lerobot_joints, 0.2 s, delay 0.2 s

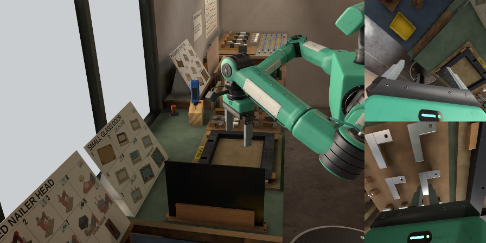R joints 97 63 -112 118 -95 75 -125, 491 -318 27, 0 0 -100, -1 100 0, 17. L joints 118 74 -91 111 -72 111 -106, 462 420 308, -1 0 -100, 56 -83 0, 110. Torso joints 570. Base. Camera 342 1461 821, 25 -88 -41, -97 -25 -6
{"right_j1.pos": 97.4, "right_j2.pos": 63.1, "right_j3.pos": -112.1, "right_j4.pos": 118.3, "right_j5.pos": -94.9, "right_j6.pos": 74.6, "right_j7.pos": -125.0, "right_grip.pos": 15, "left_j1.pos": 117.8, "left_j2.pos": 73.7, "left_j3.pos": -90.8, "left_j4.pos": 110.9, "left_j5.pos": -72.4, "left_j6.pos": 111.2, "left_j7.pos": -105.7, "left_grip.pos": 100, "t1.pos": 570.1, "forward.pos": 0.0, "left.pos": 0.0, "turn_left.pos": 0.0}

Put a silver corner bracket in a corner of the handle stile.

{"right_j1.pos": 100.1, "right_j2.pos": 61.2, "right_j3.pos": -109.0, "right_j4.pos": 121.1, "right_j5.pos": -91.5, "right_j6.pos": 78.8, "right_j7.pos": -113.4, "right_grip.pos": 0, "left_j1.pos": 117.8, "left_j2.pos": 73.7, "left_j3.pos": -90.8, "left_j4.pos": 110.9, "left_j5.pos": -72.4, "left_j6.pos": 111.2, "left_j7.pos": -105.7, "left_grip.pos": 100, "t1.pos": 570.1, "forward.pos": -0.2, "left.pos": 0.0, "turn_left.pos": 0.0}
